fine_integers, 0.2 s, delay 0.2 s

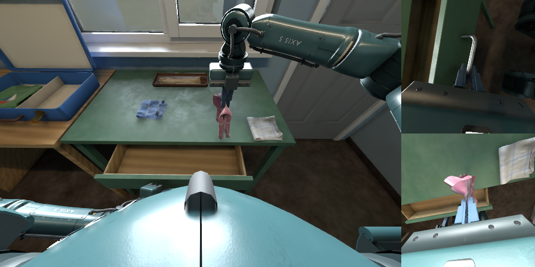R 482 -80 916, 0 0 -100, 0 -100 0, 3. L 274 113 670, 57 -39 -73, -79 2 -62, 10. Base. Head 0 50. Camera 107 0 1207, 65 0 -76, 0 -100 0
48185,-7953,91624,31405,49,-53,311,27432,11287,67020,-17914,20922,-10554,974,0,0,0,12,8690

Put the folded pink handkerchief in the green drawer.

48141,-7980,91632,31410,48,-42,395,25246,11009,66766,-18874,21551,-10036,0,3,-2,0,15,8690
